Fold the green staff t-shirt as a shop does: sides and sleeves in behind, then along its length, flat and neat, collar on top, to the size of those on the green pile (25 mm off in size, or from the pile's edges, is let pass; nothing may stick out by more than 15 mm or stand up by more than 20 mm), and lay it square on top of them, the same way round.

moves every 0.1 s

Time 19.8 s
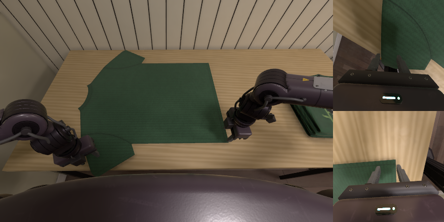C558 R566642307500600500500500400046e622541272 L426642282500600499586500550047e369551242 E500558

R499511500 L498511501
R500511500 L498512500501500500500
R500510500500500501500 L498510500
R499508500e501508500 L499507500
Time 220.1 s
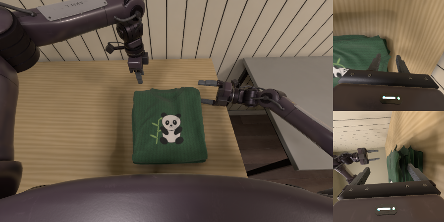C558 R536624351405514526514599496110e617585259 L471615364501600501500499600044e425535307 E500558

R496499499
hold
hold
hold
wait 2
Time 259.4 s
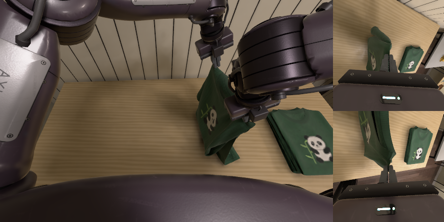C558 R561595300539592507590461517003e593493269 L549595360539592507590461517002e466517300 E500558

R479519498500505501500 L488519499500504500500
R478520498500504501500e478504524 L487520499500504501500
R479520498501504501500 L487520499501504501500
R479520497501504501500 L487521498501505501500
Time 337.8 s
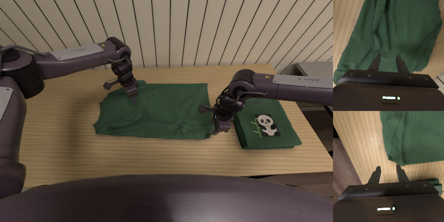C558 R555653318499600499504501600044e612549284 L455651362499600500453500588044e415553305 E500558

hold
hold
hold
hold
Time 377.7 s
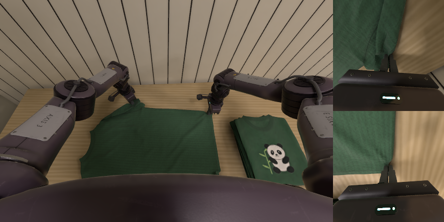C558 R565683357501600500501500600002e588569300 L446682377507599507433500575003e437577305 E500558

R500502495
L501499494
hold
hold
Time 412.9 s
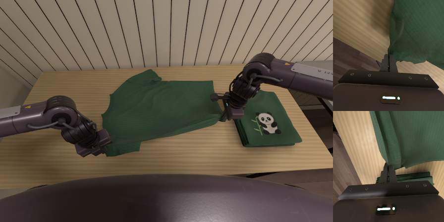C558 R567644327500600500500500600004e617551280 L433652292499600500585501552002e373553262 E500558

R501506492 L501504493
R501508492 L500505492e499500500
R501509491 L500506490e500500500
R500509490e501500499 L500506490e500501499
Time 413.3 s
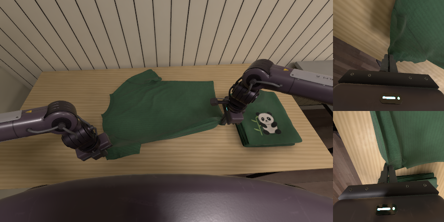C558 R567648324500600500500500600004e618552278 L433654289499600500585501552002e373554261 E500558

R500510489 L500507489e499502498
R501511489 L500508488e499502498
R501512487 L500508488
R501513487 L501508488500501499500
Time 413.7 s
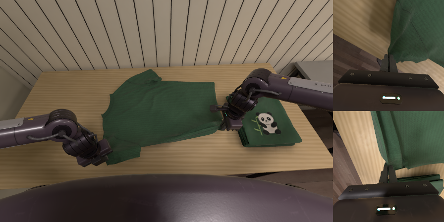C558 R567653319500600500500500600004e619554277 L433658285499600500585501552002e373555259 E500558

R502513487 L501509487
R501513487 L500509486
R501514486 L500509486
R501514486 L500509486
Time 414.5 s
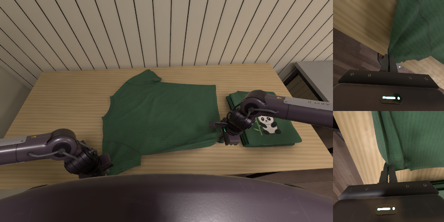C558 R568666308500600499500501600004e621558273 L434667274500600500586500552002e372557255 E500558

R501513487 L500509487
R501513487 L500509487
R501512488 L500508487
R501511488 L500507488
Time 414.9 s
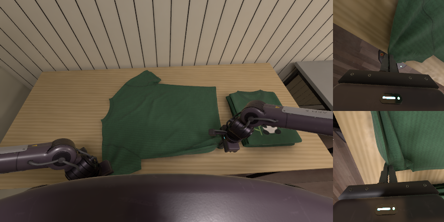C558 R568672303500600500500500600004e621561271 L434671268500600500586500551002e371559254 E500558

R501511489 L500507489
R500510490 L500507490e500505496
R500509490 L500506491e500504497
R501508491 L501505491e500504497
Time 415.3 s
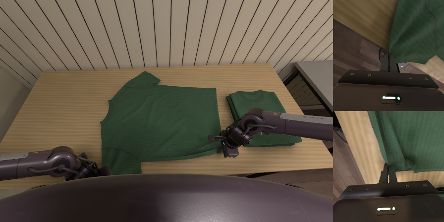C558 R568677299500600500500500600004e622562270 L434674264500600500586500551002e371560252 E500558

R501507492 L501505493500501500500e499504497
R501506494 L500504493e500503498
R500504496 L500503494e500501500
R500503497 L500502496
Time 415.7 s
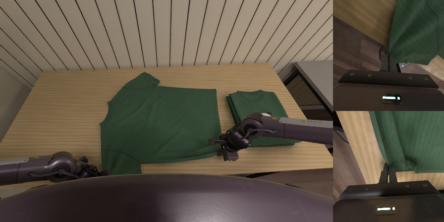C558 R569680297500600500500500600004e622563270 L434676262500600500586500550002e371561251 E500558

R500502497
L500500498
L500500498
hold
hold
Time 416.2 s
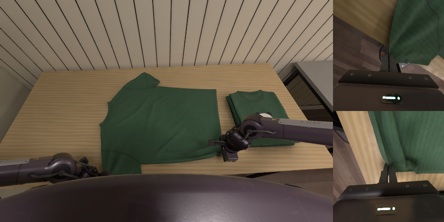C558 R569680296500600500500500600004e622564270 L434677261500600500586500550002e371562251 E500558

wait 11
R501500499500500500510
R501500499500500500507
R500499498
hold
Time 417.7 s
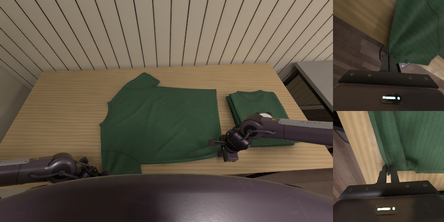C558 R569680296500600500500500600011e622564270 L434677261500600500586500550002e371562251 E500558

R500499499500500500506
hold
R500500499500500500513
R500500498
R500500497500500500508
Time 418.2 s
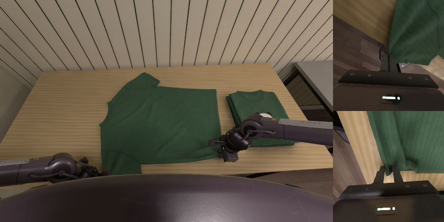C558 R569680296500600500500500600024e622564270 L434677261500600500586500550002e371562251 E500558

R500499497
R500499497500500500506
hold
R500499498
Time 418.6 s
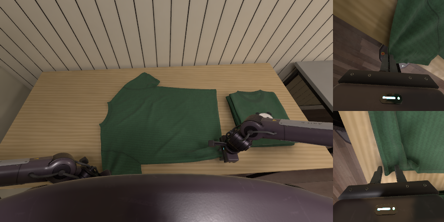C558 R569680295500600500500500600036e622564269 L434677261500600500586500550002e371562251 E500558

R500498497
R500497497
R500495497
R500493497500500500503
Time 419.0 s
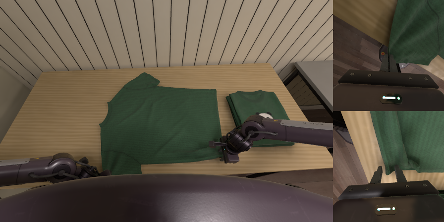C558 R569679294500600500500500600036e622563269 L434677261500600500586500550002e371562251 E500558

R500491496
R500490496
R500491497
R500492497500500500504
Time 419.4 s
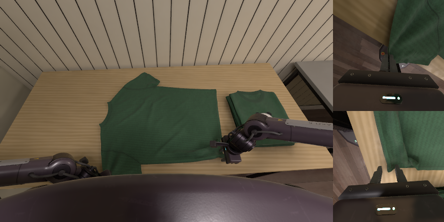C558 R569675293500600500500500600039e624562267 L434677261500600500586500550002e371562251 E500558

R500493498
R500495498
hold
R500499499
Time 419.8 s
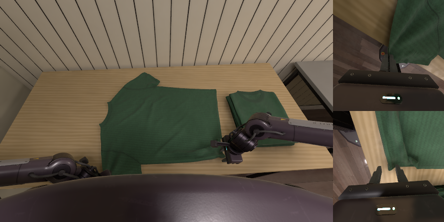C558 R569673293500600500500500600040e624561266 L434677261500600500586500550002e371562251 E500558

hold
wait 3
R500501499500500500497
R501503499500500500495
R502506499
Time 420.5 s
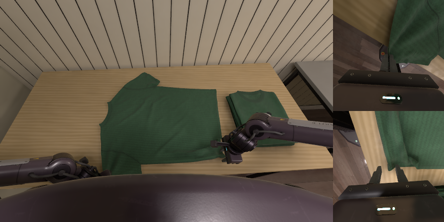C558 R569674293500600500500500600035e624561266 L434677261500600500586500550002e371562251 E500558

R502508499
R502509499
R502509499500500500496
R502509499
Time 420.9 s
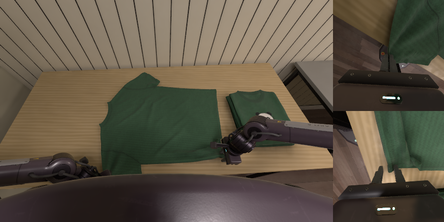C558 R570678292500600499500501600031e623562267 L434677261500600500586500550002e371562251 E500558

R502508499501500500497
R502506499
R501504499
hold
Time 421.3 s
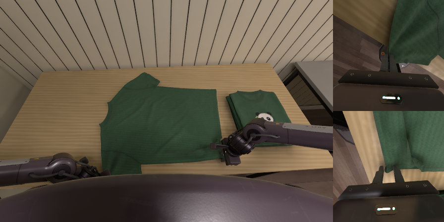C558 R570681292500600500500500600028e623564267 L434677261500600500586500550002e371562251 E500558

hold
R501500499500500500494
hold
hold
hold
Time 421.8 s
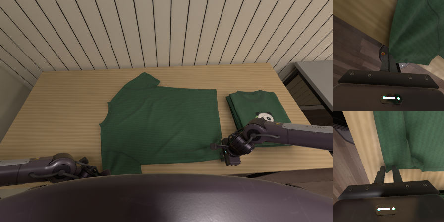C558 R571681292500600500500500600022e623564267 L434677261500600500586500550002e371562251 E500558

R500499499500500500496
hold
hold
hold
R500499500500500500495
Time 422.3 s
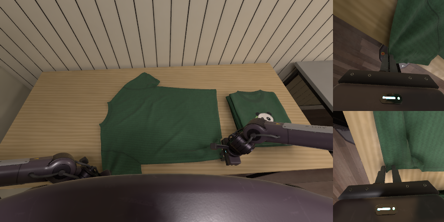C558 R571681292500600500500500600018e623564267 L434677261500600500586500550002e371562251 E500558

hold
R500500499
hold
hold
R500499499500500500497
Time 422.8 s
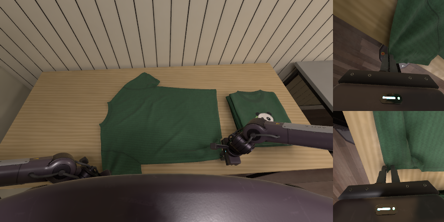C558 R571681292500600500500500600013e623564267 L434677261500600500586500550002e371562251 E500558

R500499499500500500505
hold
hold
R500500499500500500497
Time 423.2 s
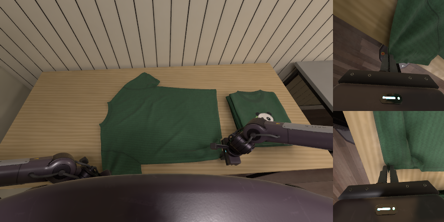C558 R571681292500600500500500600008e623564267 L434677261500600500586500550002e371562251 E500558

hold
hold
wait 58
R500498499
R500497498
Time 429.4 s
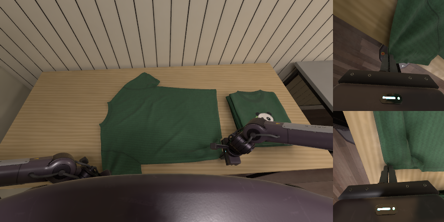C558 R571681292500600500500500600003e623564267 L434677261500600500586500550002e371562251 E500558

R500495498
R500493497
R500493496
R500493496
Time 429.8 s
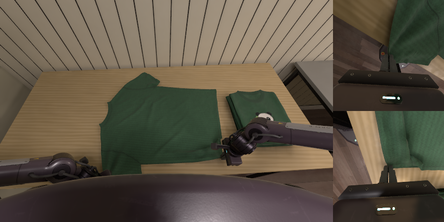C558 R570678291500600500500500600003e624562265 L434677261500600500586500550002e371562251 E500558

R500494496
R499496495
R499498495
R500499494
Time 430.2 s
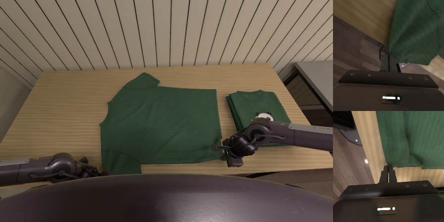C558 R570677290500600500500500600003e625562264 L434677261500600500586500550002e371562251 E500558

R500500493
R500501492
R500501491
R500501490
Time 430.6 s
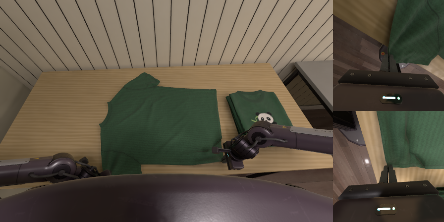C558 R570677287500600500500500600003e625562263 L434677261500600500586500550002e371562251 E500558

R500501490e501497500
R500500490e501498499
R499500490
R499501489
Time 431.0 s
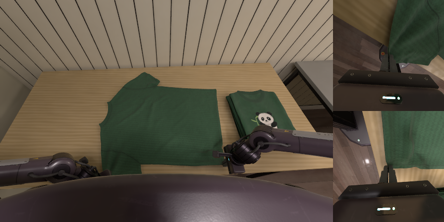C558 R570677283500600500500500600003e626561261 L434676261500600500586500550002e371561251 E500558

R500501491
R500501492
R500501493
R500500494
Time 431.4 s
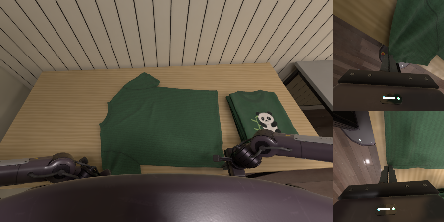C558 R570678279500600500500500600003e626561260 L434676261500600500586500550002e371561251 E500558

R500500495
R500500496
hold
hold
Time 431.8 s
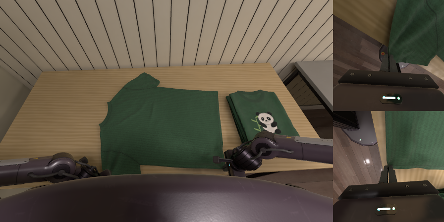C558 R570678278500600500500500600003e627561259 L434676261500600500586500550002e371561251 E500558

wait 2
R500499500 L500498501
R500499501 L500497504
R501498503501501500500 L501495507500499500500
R501497504 L502493510501498500500
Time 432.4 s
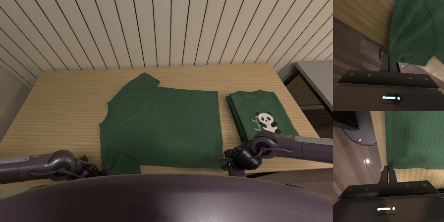C558 R570677279500600500501500600003e627561259 L434675263500600500586500551002e371561252 E500558

R501496504500501500500 L502491511501498500500
R500496504 L502489512500498500500
R501496505500501500500 L502487513500497500500
R501495505 L502486514500495500500
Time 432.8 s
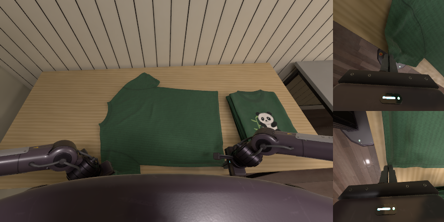C558 R570676281500600500502500600003e627560260 L435670269501600500584499554002e371560253 E500558

R501493505500501500500 L502483515500493500500
R501492506 L502480516500491500500
R501492507500501500500 L502477518500489501500
R501491507 L502476519500487501500
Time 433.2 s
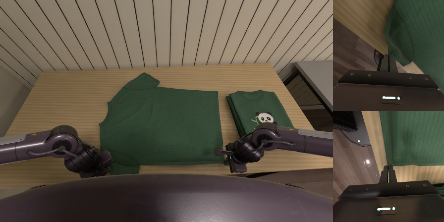C558 R571673284500600500503500600003e627559259 L436662277500600500576499565002e372559256 E500558

R501491507500501500500 L502476520500486500500
R501491507 L502477520500486500500e502492512
R500491507501501500500 L502478519500487500500
R501492507 L503479520500488500500
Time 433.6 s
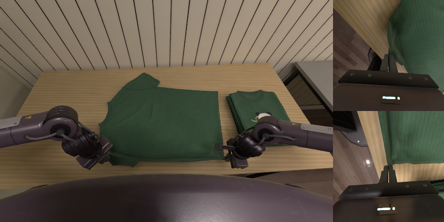C558 R571669288500600500505500600003e627558259 L437652286500600501561499579002e373556260 E500558

R501493507500501499500 L503481520500488500500
R501494508 L503482520500488500500
R501494509500501500500 L502482520500488500500
R501493508 L502482521500488500500e507493515
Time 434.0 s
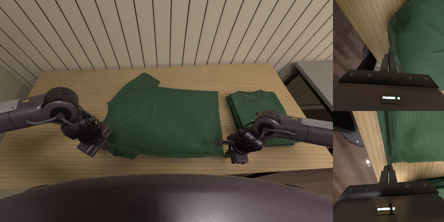C558 R572666292500600500506500600003e627557260 L438644295500600500546500589002e374554265 E500558

R501493508500501500500 L503482521500489500500e506488516
R501494508500501500500 L503483521500489500500e507485517
R501494509 L503485521500488500500e507487516
R501495509500501500500 L503488521500488500500
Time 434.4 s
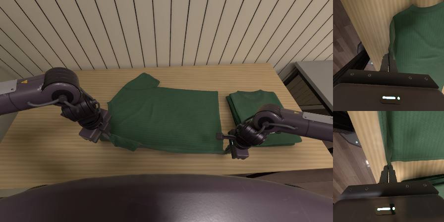C558 R572664296500600500507500600003e626557262 L439636305500600500529500596002e377549271 E500558

R501497508 L502492522500488500500e509486515
R501498508500501500500 L502495522500488500500e510485516
R501499508 L503499522501487500500e510489515
R501501508501501500500 L503504522501487500500e513495517
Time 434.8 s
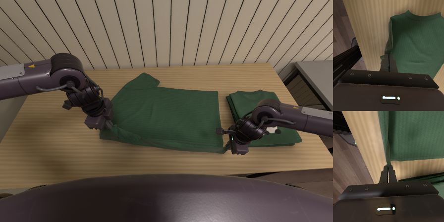C558 R573663300500600500509500600003e626556263 L441634315500600500510500599002e381543277 E500558

R501503508501502500500 L502510523500486500500
R501504509 L502514523500486500500
R500506509500501500500 L502518523501486500500
R501507508500501500500 L503520523501486500500
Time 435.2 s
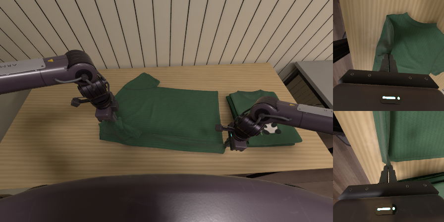C558 R573665304500600500511500599003e624557266 L442640326500600500489500599002e386545284 E500558

R501507507500501500500 L503522522500486500500
R501507507 L503522522500486500500
R501507508 L502520521501487500500
R501507508500501500500 L502519520501487500500
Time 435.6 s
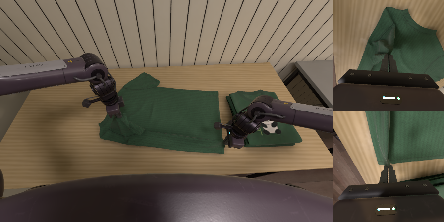C558 R574668307500600500512500599003e623559268 L443650336500600500469500595002e393550291 E500558

R501507508 L502519520501487500500
R501506508e494501511 L502518521500488500500e520509514
R500507509 L502519522500488500500
R501507510 L503520523501487500500
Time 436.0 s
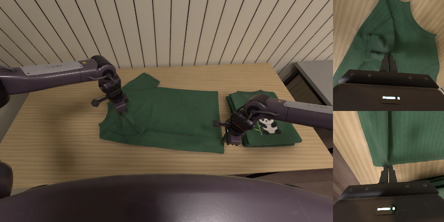C558 R574672312500600500512500599003e621560272 L444659346500600500451500587002e401555297 E500558

R501508508 L503521522501487500500
R501507509 L503520522501487500500
R501507508 L502518520500488500500
R501507508 L502517519500489500500
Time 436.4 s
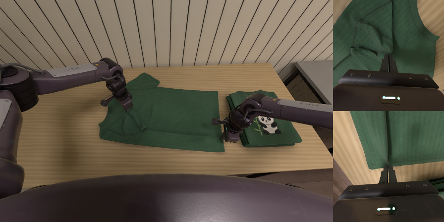C558 R575676316500600500512500599003e618562275 L445668356500600500435500576002e410562301 E500558

R501506506 L502515516501491500500
R500504505 L501512513501493500500
R500502503 L500508509501495500500
R500501502 L500505505500496500500
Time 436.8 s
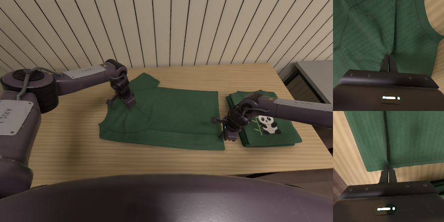C558 R575678318500600500512500599003e617563277 L446674362500600500427500568002e418567303 E500558

hold
hold
hold
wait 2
R498499499
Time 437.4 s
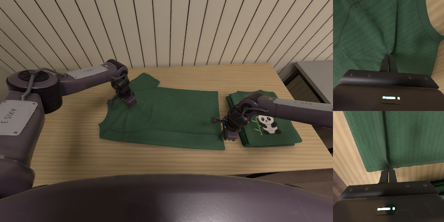C558 R575678319500600500512500599003e617563277 L446675363500600500426500567002e420568304 E500558

L498499498
hold
hold
hold
